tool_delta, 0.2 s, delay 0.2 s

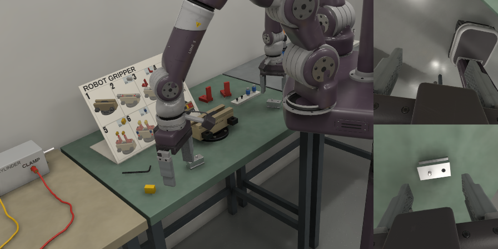R 272 686 1483, 0 100 0, 90 0 -44, 74. L -84 557 811, 0 100 0, 43 0 90, 94. Base. Camera 764, -6 47 88, 99 12 0

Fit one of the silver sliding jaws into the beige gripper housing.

R506499521500500502500 L500500500
